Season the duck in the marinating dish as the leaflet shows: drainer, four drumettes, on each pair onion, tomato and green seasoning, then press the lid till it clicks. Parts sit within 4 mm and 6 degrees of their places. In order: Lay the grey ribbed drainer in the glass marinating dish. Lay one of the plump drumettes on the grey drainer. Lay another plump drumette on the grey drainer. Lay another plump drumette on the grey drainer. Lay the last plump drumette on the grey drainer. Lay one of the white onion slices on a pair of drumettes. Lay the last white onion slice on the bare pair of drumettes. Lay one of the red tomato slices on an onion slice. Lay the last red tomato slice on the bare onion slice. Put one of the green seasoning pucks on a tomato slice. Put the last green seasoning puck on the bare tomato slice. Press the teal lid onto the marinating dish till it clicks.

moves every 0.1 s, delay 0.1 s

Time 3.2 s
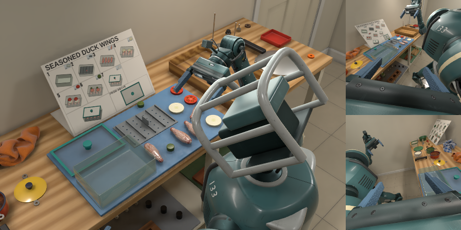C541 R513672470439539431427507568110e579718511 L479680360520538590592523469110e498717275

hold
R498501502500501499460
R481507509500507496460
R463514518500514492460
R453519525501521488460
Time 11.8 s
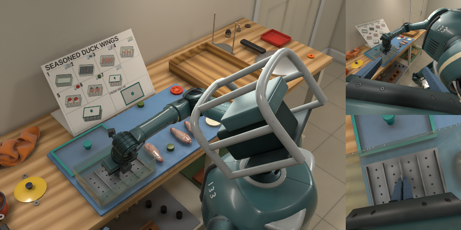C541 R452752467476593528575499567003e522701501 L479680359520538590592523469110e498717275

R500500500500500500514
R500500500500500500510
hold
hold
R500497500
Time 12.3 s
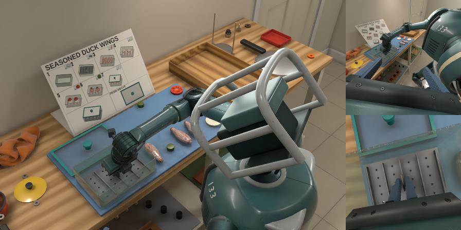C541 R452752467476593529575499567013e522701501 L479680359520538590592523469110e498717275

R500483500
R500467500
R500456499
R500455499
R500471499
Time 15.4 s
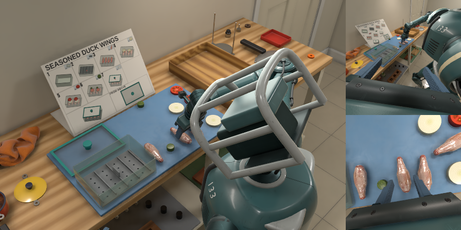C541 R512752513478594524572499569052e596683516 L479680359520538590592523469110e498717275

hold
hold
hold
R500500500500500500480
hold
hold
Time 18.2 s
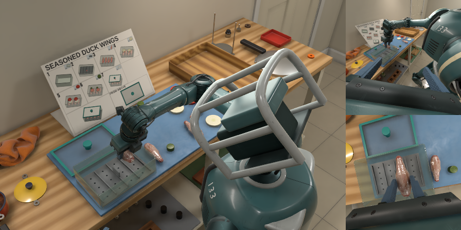C541 R459732468478594526575499567034e524692506 L479680359520539590592523469110e497717274

R464519469
R469519473
R474516477
R485510487
R494503496
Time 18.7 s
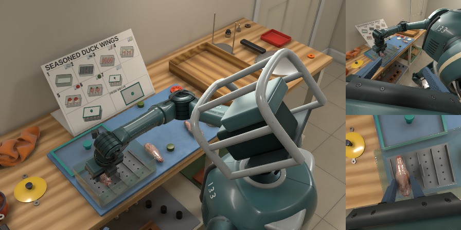C541 R442741452479594526575498566034e508696490 L479680359520539590592523469110e497717274

hold
hold
hold
hold
R500508500
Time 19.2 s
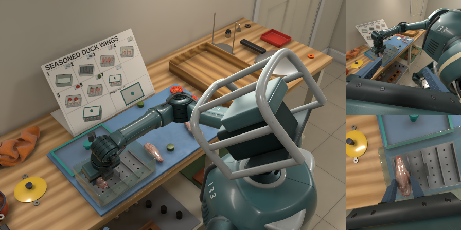C541 R440742451478594526575499566034e507696488 L479680359520538590592523469110e497717275

R500516501499500501500
R500521501
R499520501
R499517499
R500511499
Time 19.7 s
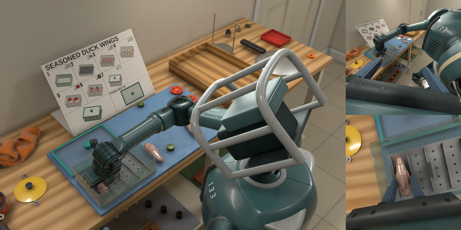C541 R440751452477594525575500566034e509700489 L479680359520538590592523469110e497717275

R500505500
hold
hold
hold
R501500500500500500509
hold
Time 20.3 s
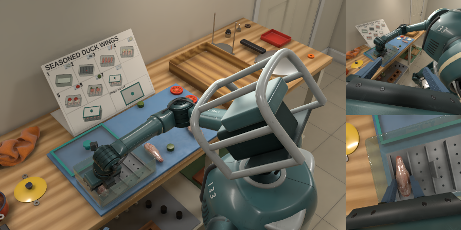C541 R440753452477594525575500566034e509701488 L479680359520538590592523469110e497717275

hold
hold
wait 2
R500493500
R501484501
R504472505
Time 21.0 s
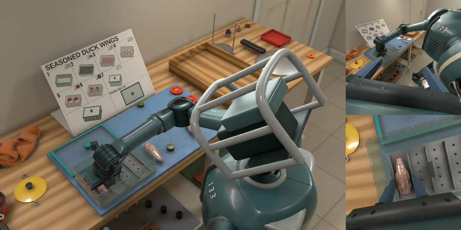C541 R441751452477594525575500566043e509701488 L479680359520538590592523469110e497717275

R509465511500501500515
R517462521500506500500
R525467530500510499500
R531475537501514499500e523481528
R534484540501516500500e528480530
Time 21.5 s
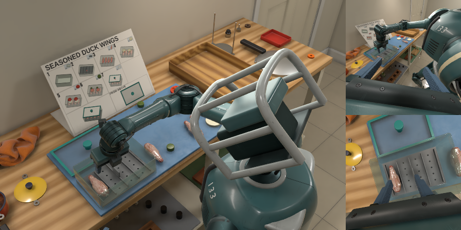C541 R449734461480594527581500559058e513694496 L479680359520538590592523469110e497717275

R536492543500517500500e534481531
R536498543500516499500e537485529
R537499544500516499500e539490526
R537500543500516499500e539497522
R537500543500517499500e541500520
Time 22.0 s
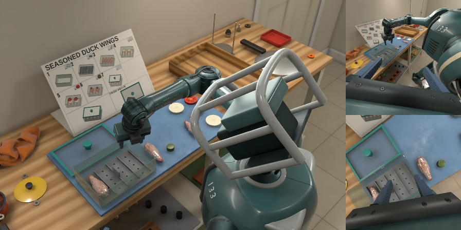C541 R467731483488594533594500534058e531685511 L479680359520538590592523469110e498717275

R537501543500517499500e541499517
R536500542500516500500
R536500542500516500500
R536501542500516499500
R536503543500517499500
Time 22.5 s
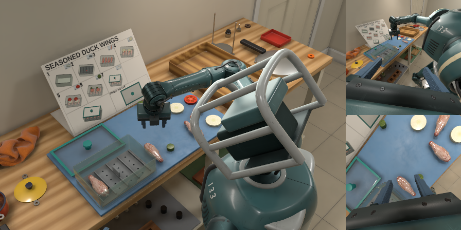C541 R487731505499594534600500504058e553685519 L479680359520538590592524469110e497717274

R535504542501516500500
R537505543501516500500
R536506541500516500500
R536508541500517500500
R535510541500516500500
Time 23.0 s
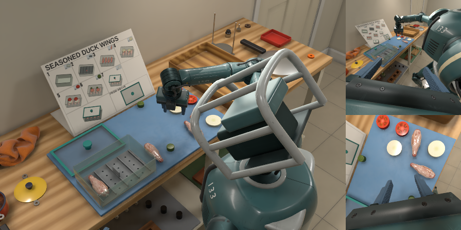C541 R506734527509594533597500475058e574684521 L479680359520538590592524469110e497717274

R535511541500516499500
R535512541500515499500
R534513539501514500500
R531512536501509500500
R526510531500505500500
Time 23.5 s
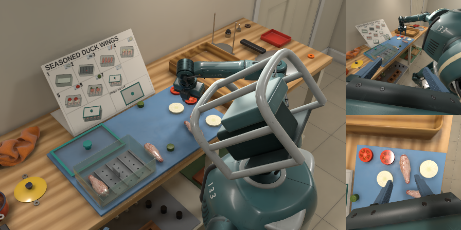C541 R524740548518594530587499450058e587683518 L479680359520538590592523469110e497717274

R515506518
hold
hold
R499500499501500500500
R500500500
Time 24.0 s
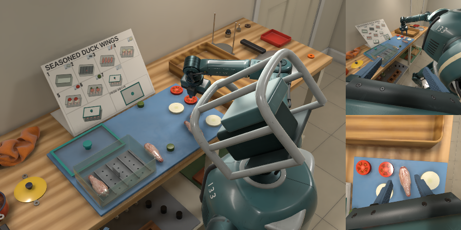C541 R529742554519594529586499448058e591683517 L479680359520538590592523469110e497717274

R500500500
R500502500
R501515502
R503528504499501500500
R504532504
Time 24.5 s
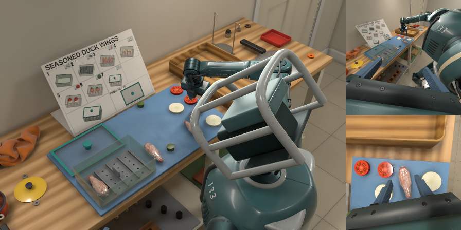C541 R530746554519594530586499448058e591683517 L479680359520538590592523469110e497717274

R503527503
R502515502
hold
hold
hold
R500500500500500500474
